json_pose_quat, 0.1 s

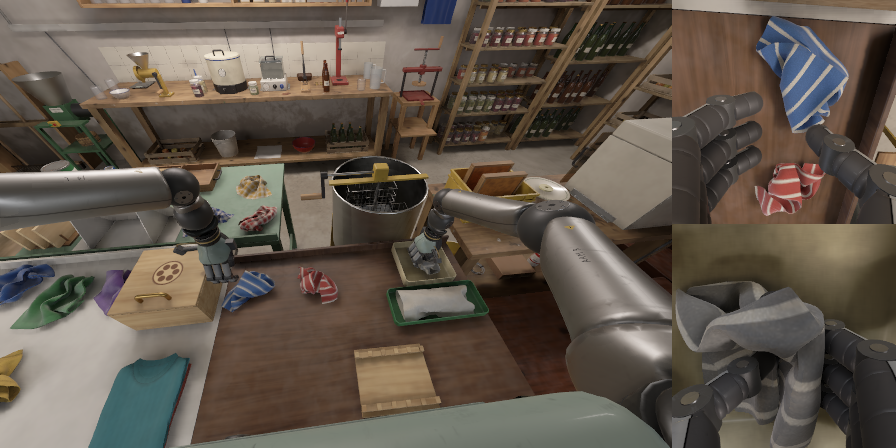R 606 -397 33, 0 2 -100, -1 100 2, 11, tips 0 -15 145, 23 14 146, 0 13 146, -23 14 146. L 531 271 196, -1 1 -100, 100 0 -1, 32, tips 0 26 145, 23 -24 147, 0 -24 147, -23 -24 146. Base. Camera 136 -9 779, 68 -8 -73, -11 -99 0
{"right": {"position": [0.606, -0.397, 0.033], "rotation": [0.001, 0.006, -1.000, -0.009], "gripper": 0.011, "thumb": [0.000, -0.015, 0.145], "index": [0.023, 0.014, 0.146], "middle": [0.000, 0.013, 0.146], "ring": [-0.023, 0.014, 0.146]}, "left": {"position": [0.531, 0.271, 0.196], "rotation": [0.006, -0.709, -0.706, 0.000], "gripper": 0.032, "thumb": [0.000, 0.026, 0.145], "index": [0.023, -0.024, 0.147], "middle": [0.000, -0.024, 0.147], "ring": [-0.023, -0.024, 0.146]}, "base": [0.000, 0.000, 0.000]}

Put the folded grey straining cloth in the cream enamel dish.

{"right": {"position": [0.605, -0.395, 0.035], "rotation": [0.001, 0.006, -0.999, -0.048], "gripper": 0.016, "thumb": [0.000, -0.018, 0.145], "index": [0.023, 0.017, 0.146], "middle": [0.000, 0.017, 0.146], "ring": [-0.023, 0.017, 0.146]}}
